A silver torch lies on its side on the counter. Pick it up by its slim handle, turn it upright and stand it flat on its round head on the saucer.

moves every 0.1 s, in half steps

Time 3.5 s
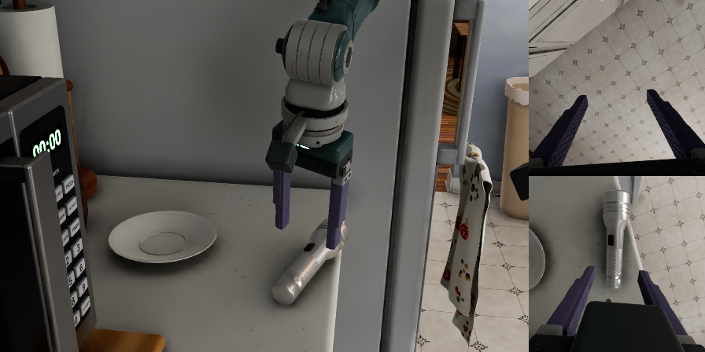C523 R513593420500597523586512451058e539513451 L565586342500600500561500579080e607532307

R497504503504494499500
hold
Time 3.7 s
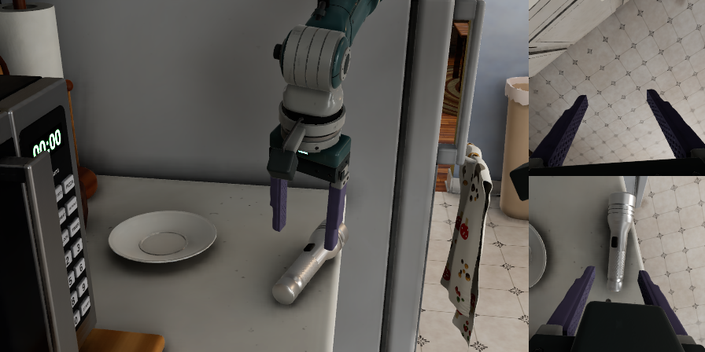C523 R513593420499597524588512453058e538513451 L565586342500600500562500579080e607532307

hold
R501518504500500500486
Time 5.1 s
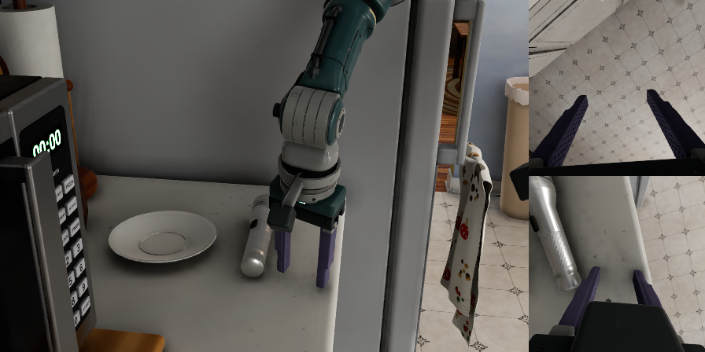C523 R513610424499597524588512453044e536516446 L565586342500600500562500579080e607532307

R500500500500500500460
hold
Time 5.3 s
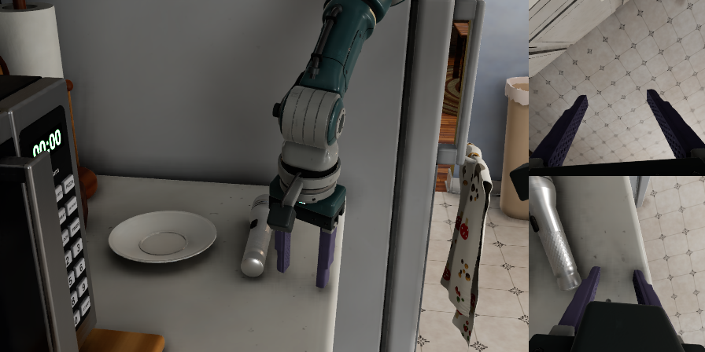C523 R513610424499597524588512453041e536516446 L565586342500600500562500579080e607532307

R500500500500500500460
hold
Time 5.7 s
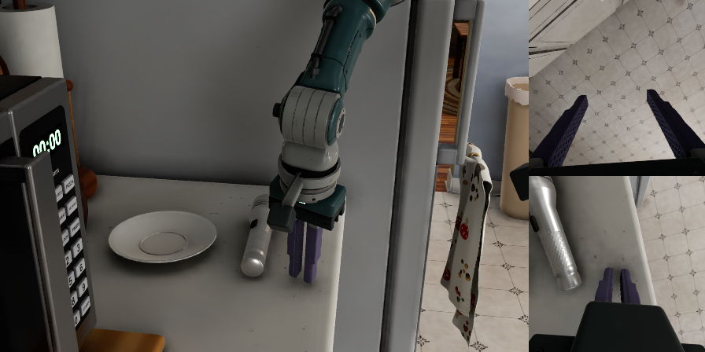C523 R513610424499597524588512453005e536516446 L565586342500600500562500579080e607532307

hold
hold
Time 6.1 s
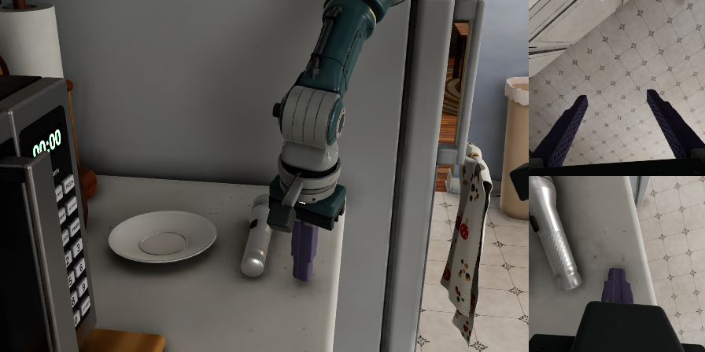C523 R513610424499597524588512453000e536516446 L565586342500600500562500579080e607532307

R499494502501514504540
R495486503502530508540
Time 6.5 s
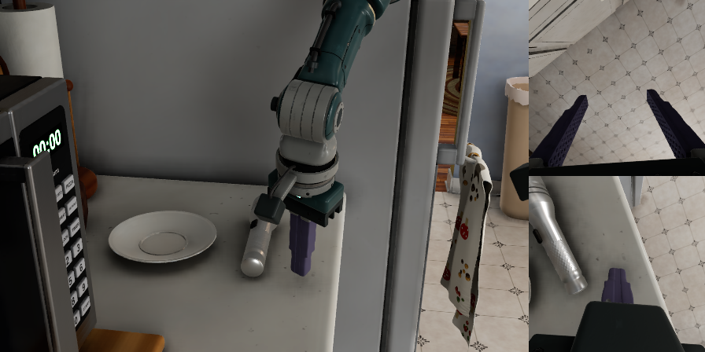C523 R512607425499597525577517439001e536515447 L565586342500600500562500579080e607532307

R485472508506560517540
R485470506506562517540
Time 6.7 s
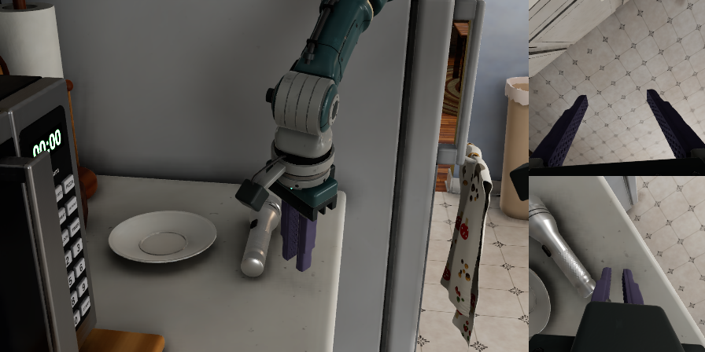C523 R511604426499596528562522424019e536515447 L565586342500600500562500579080e607532307

R485470508507564519538
R485472506507564519500
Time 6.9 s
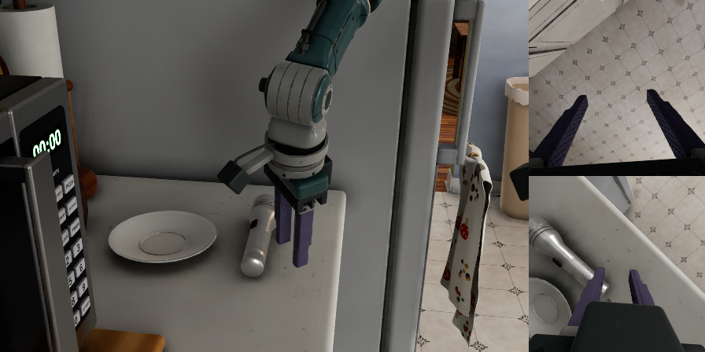C523 R509601426500595530541527413037e536514447 L565586342500600500562500579080e607532307

R485472508507562521500
R485472508507562521500
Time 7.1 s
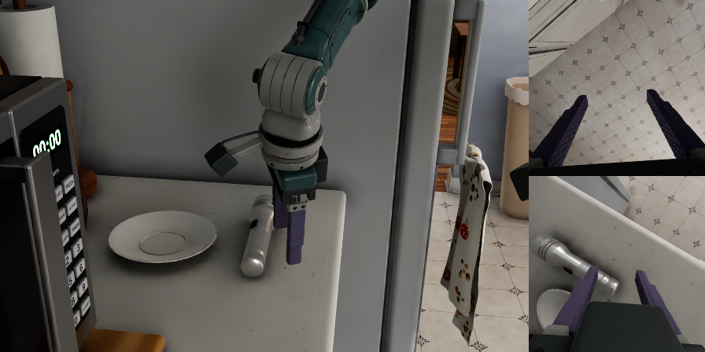C523 R508598427500595532519532407055e535514447 L565586342500600500562500579080e607532307

R484474508508562523500
R483476506508562523500
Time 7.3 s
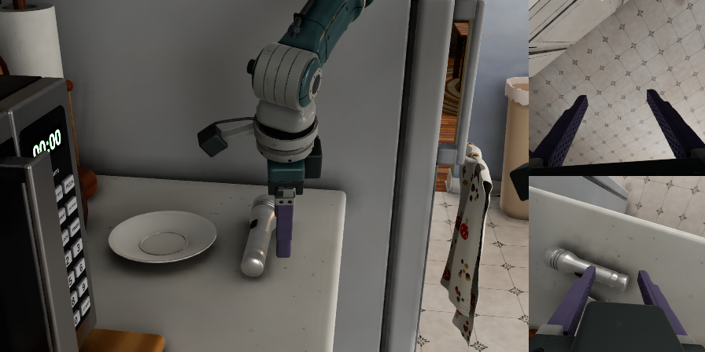C523 R506596428500594535496535406057e535513447 L565586342500600500562500579080e607532307

R485478506506560523500
R487480505506560525500
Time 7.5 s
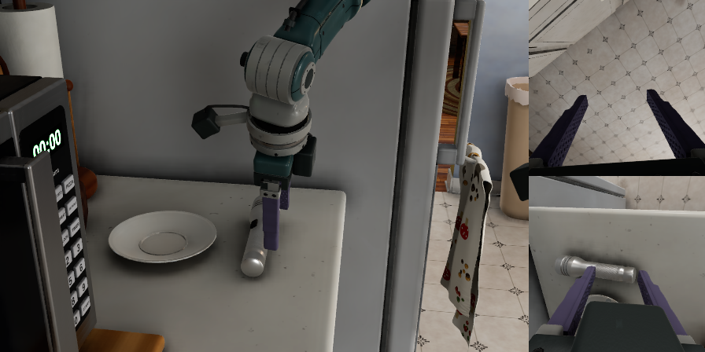C523 R504593428500593537473535410057e535513446 L565586342500600500562500579080e607532307

R487484507506562525500
R485488506506562525500
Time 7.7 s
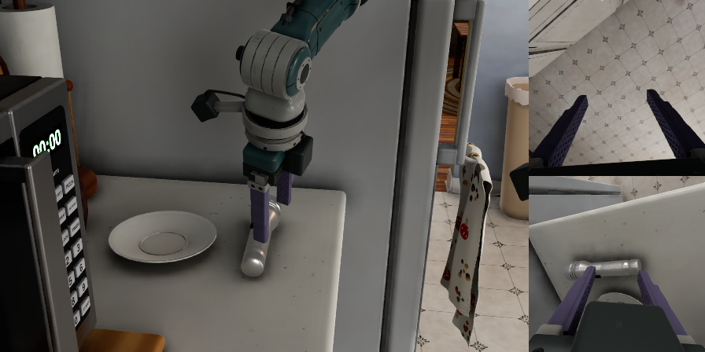C523 R503591429500592539452534419057e534513446 L565586342500600500562500579080e607532307

R485490508507560527500
R487492507509560527500
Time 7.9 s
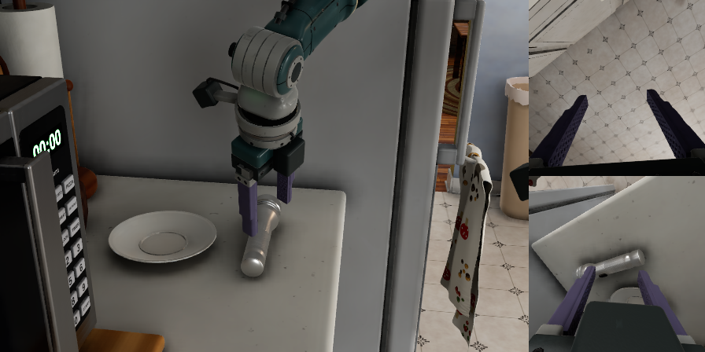C523 R501590430500591541433530433057e534514445 L565586342500600500562500579080e607532307

R490496509507560527500
R492500508507560529500
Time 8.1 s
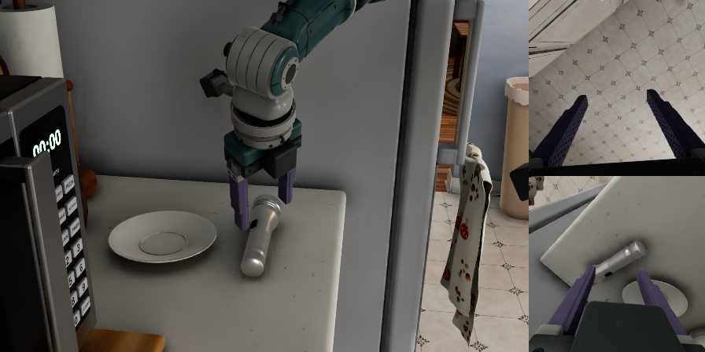C523 R500590431500590543417525449057e534515443 L565586342500600500562500579080e607532307

R494506508508558531500
R493510506507558529500
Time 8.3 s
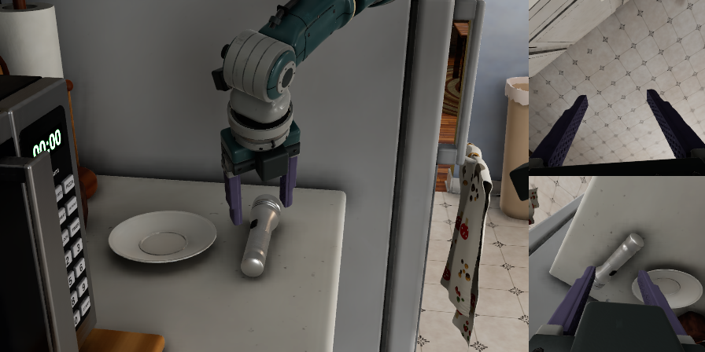C523 R500590431500589546407516468057e534516442 L565586342500600500562500579080e607532307

R494514508507556529500
R496516507507552527500
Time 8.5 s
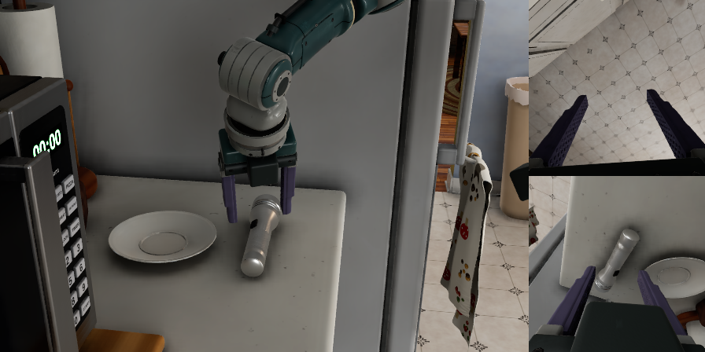C523 R499591432501588547402510483057e534518441 L565586342500600500562500579080e607532307

R500518506506542525500
R499514504503532520500
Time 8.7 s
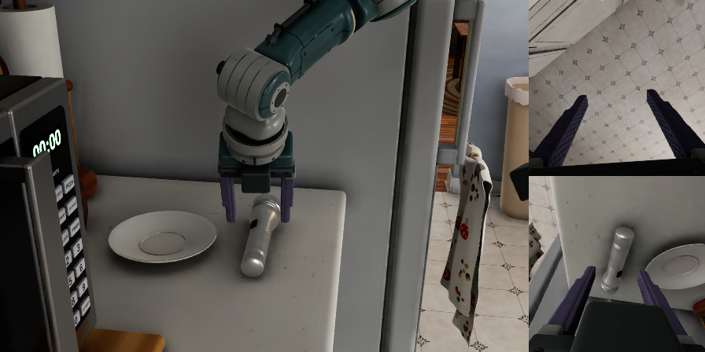C523 R499593433501587550400498504057e535520439 L565586342500600500562500579080e607532307

R500508502501518512500
R498502500
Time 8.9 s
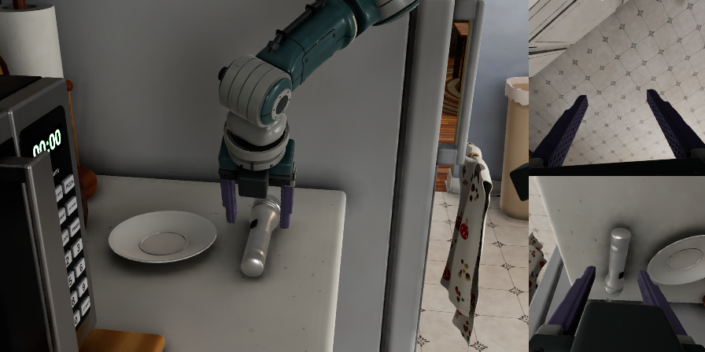C523 R499594433500587550401493512057e535521439 L565586342500600500562500579080e607532307

hold
hold
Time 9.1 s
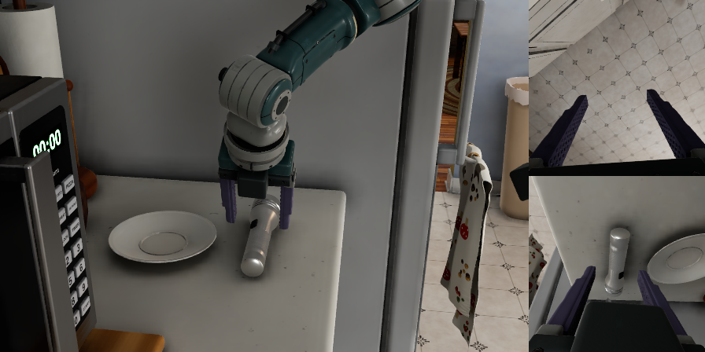C523 R499594433500587550401493512057e535521439 L565586342500600500562500579080e607532307

hold
R500516510500500500487
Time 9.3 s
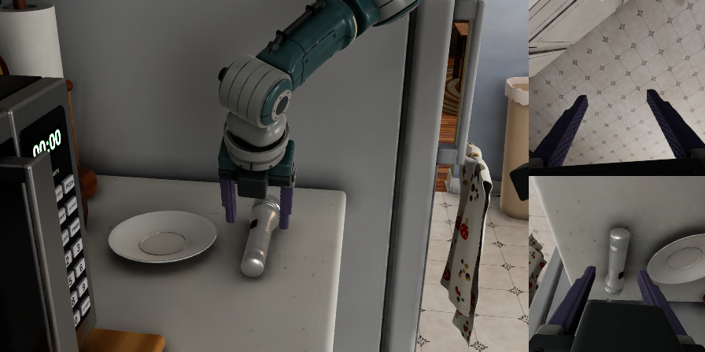C523 R499594433500587550401493512057e535521439 L565586342500600500562500579080e607532307

R499534521
R499548529
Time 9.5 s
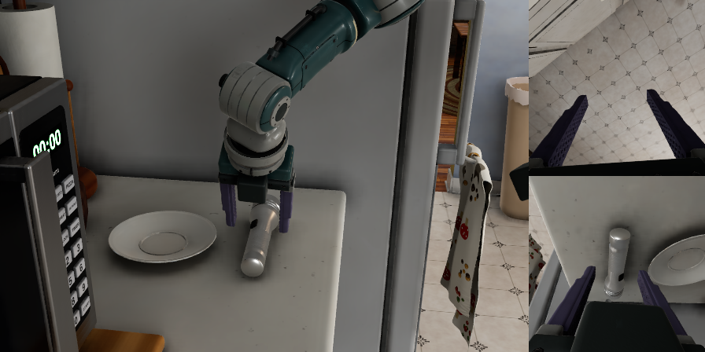C523 R499596434500586550401493512057e536522439 L565586342500600500562500579080e607532307

R499552529
R499548529
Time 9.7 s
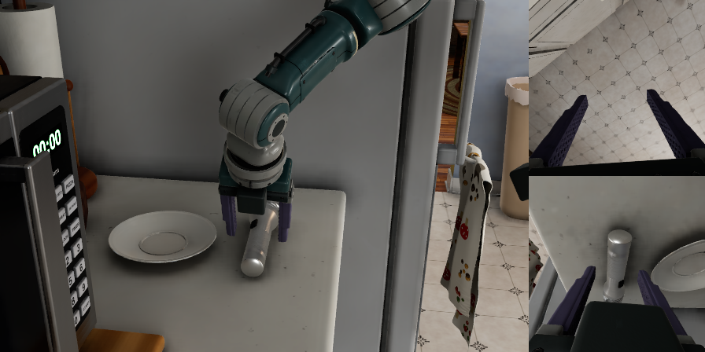C523 R498603438501586550401493513057e536523438 L565586342500600500562500579080e607532307

R500538523
R500528516
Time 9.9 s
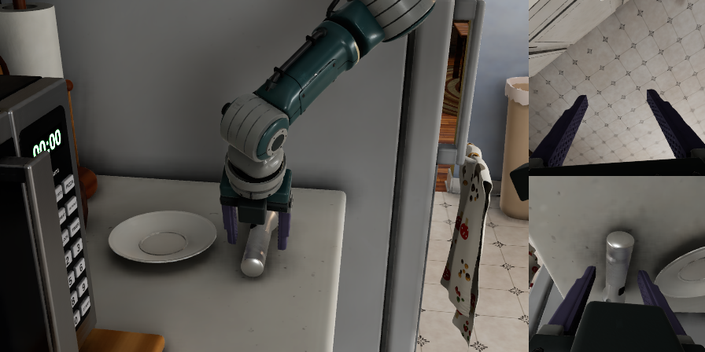C523 R498607441500586550401493512052e537525436 L565586342500600500562500579080e607532307

R501520512
R500510506
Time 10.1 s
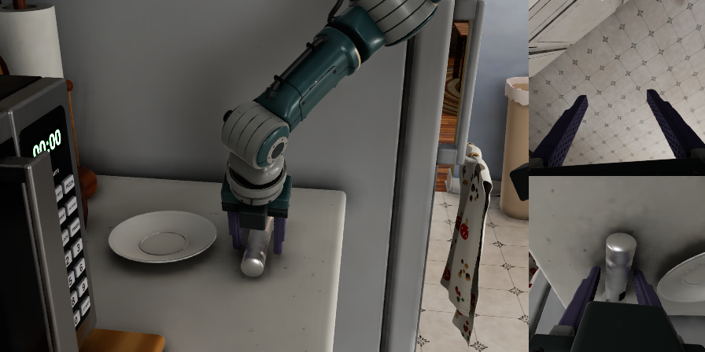C523 R499609442500587550401493512044e537526436 L565586342500600500562500579080e607532307

hold
hold
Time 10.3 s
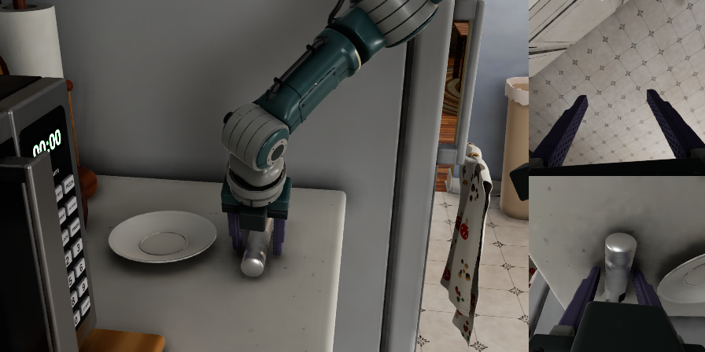C523 R498610442500587550401493512044e537526436 L565586342500600500562500579080e607532307

R500500500500500500460
R500500500500500500460
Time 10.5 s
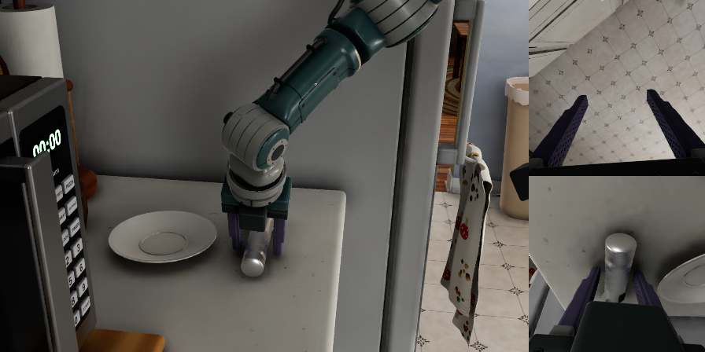C523 R498610442500587550401493512044e537526436 L565586342500600500562500579080e607532307

R500500500500500500460
R500500500500500500460
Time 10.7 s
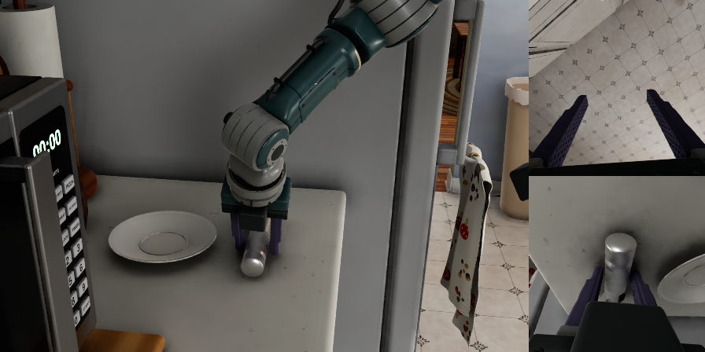C523 R498610442500587550401493512032e537526436 L565586342500600500562500579080e607532307

hold
hold
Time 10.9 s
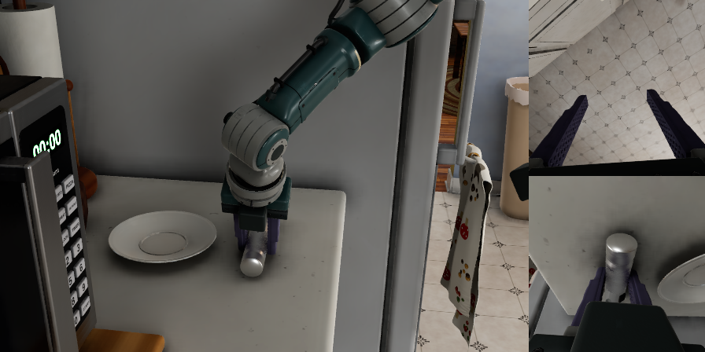C523 R498610442500587550401493512029e537526436 L565586342500600500562500579080e607532307

hold
hold
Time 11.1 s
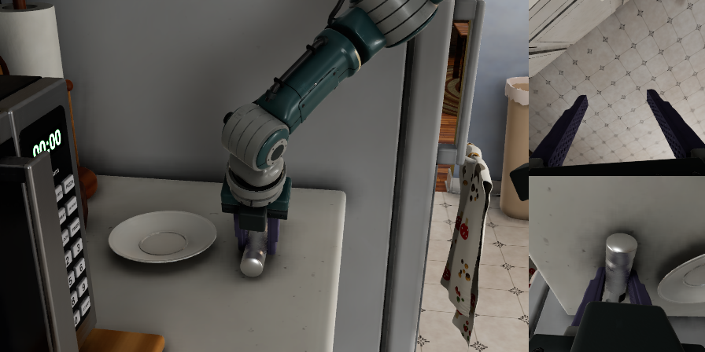C523 R498610442500587550401493512029e537526436 L565586342500600500562500579080e607532307

R496484499501502504500
R491468498500506508500
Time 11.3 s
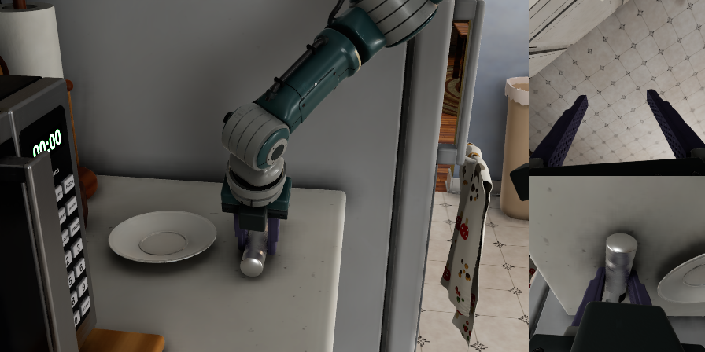C523 R498609442500587550401492513028e537526436 L565586342500600500562500579080e607532307

R484456500500510516500
R479454499500514523500
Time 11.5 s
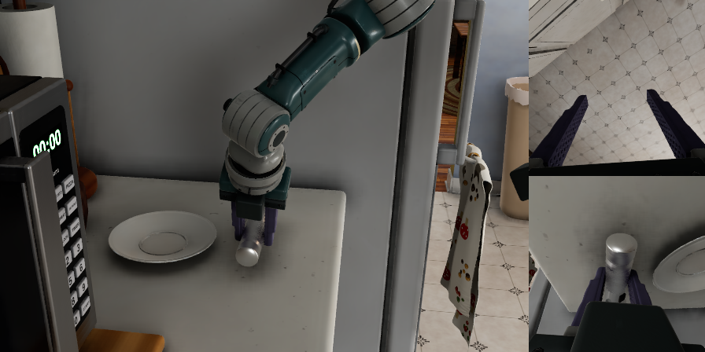C523 R497605442497587550402487516028e537523439 L565586342500600500562500579080e607532307

R475456498498516525500
R477464500497514521500
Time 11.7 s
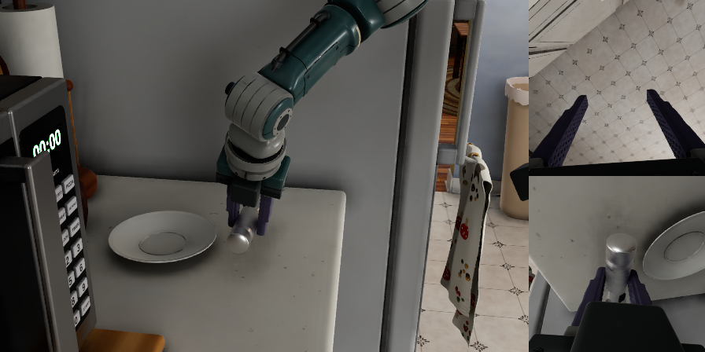C523 R494600442492586550405478521028e537521442 L565586342500600500562500579080e607532307

R485478500499508513500
R494490500
